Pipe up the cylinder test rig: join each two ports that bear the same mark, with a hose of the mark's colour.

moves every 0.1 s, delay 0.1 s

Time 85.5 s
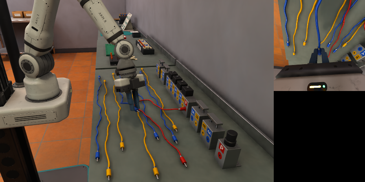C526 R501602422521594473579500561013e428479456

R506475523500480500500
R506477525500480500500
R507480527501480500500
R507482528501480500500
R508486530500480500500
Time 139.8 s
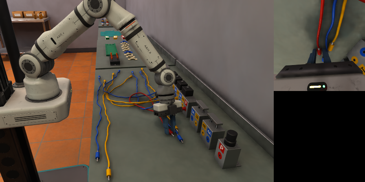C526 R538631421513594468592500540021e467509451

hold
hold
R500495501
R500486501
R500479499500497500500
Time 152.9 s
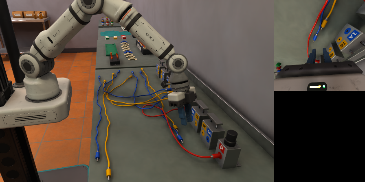C526 R551612413521594473578500562024e464505447

R491505521500520500500
R492507520500519500500
R494509517500517500500
R495509514500515500500
R496511511500512500500
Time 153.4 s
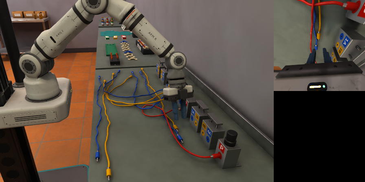C526 R547615424511594468595500532024e466506454

R496511509500509500500
R497510506500505500500
R498509504
hold
hold
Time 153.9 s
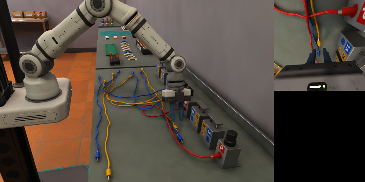C526 R545621428507594466598500519024e468509456

hold
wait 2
R500500507500500500497
R500500513
R500502520
R500504522
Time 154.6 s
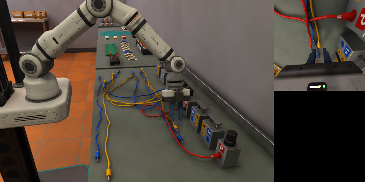C526 R545621431507594466598500519024e469509458

R500510518
R500516512
R500518505
R500515501
R500511500
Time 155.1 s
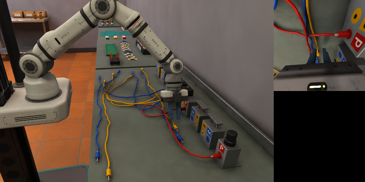C526 R545627438507594466598500519021e471512462

R499508500
R498505500
R496501499
R495499499
R495499498
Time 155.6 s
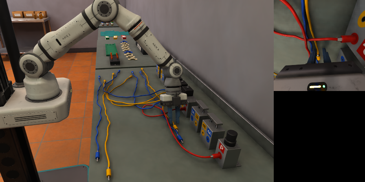C526 R545631438507594467598500519021e472513461

R498500493
R501500487
R503500483
R503500483
R503500486
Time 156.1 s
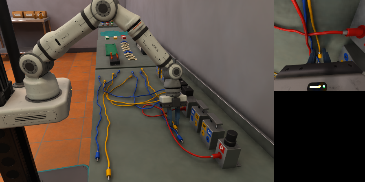C526 R544631433507594467598500519021e472513459

R502500489
R501500494
hold
hold
hold
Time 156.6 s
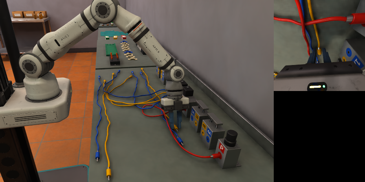C526 R545631429506594467598500519021e472514456

hold
hold
R500500500500500500479
hold
hold
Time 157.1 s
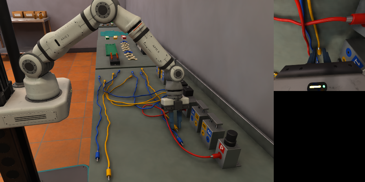C526 R545631429507594467598500519021e472514456

hold
hold
hold
R499495500
R497487500
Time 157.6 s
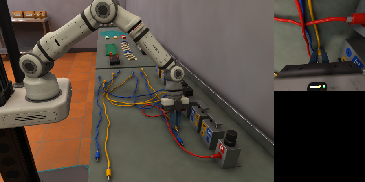C526 R545631429507594467598500519013e472514456

R497483499500497500500
R497485499500492500500
R498489499500486500500
R498491500500483500500
R498492500500481500500
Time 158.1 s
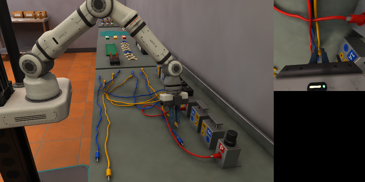C526 R544625429510594467596500529012e468509456

R498493499500480501500
R498493499500480501500
R498493499501481500500
R499492499501481500500
R499493499500480500500
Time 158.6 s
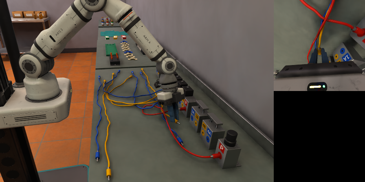C526 R543621428520594473580500560013e463503455

R499493499500480500500
R498493499500480500500
R498493498501481500500
R499493498501481500500
R499494496500480500500
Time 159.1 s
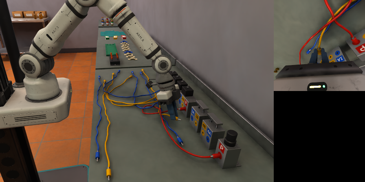C526 R543617428529594481554500584013e459499452

R499495495500480500500
R500497494500480500500
R501500494500480500500
R503502495500479500500
R504503497500480500500
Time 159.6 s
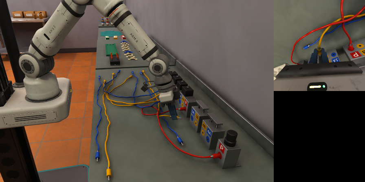C526 R543615425534594492523500597013e456498448

R505503498500480500500
R505504499500481500500
R509506500500484500500
R515512501500489500500
R520515502500494500500
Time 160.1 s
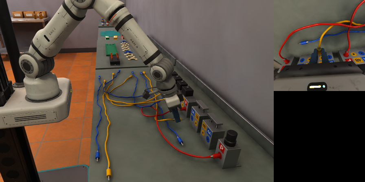C526 R546618424534594503490500599013e459502444

R521515503
R518510503500499500500
R514505502
R508502501
R503500501
